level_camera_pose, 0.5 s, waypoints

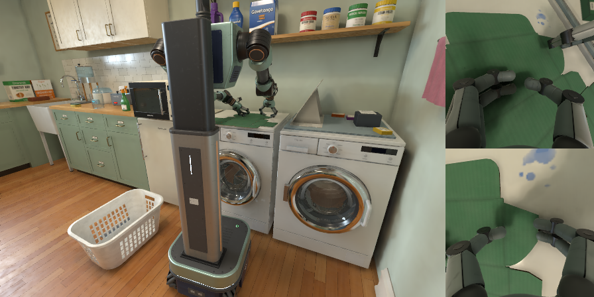R 339 334 1593, 0 94 35, 89 16 -43, 43, tips 0 -29 130, 12 28 130, -12 34 131. L 186 324 1623, 74 65 16, 47 -34 -81, 12, tips 0 16 130, 12 -14 130, -12 -12 130. Base. Camera 1195, -1 35 94, 100 3 0
R585584648500594535589516457043t500500500i500500500m500500500 L546581656574565516547466419012t500500500i500500500m500500500 B500500500

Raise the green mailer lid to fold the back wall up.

R584581649500594535589517457027m500487497 L547583655575565514547464419015m500493504
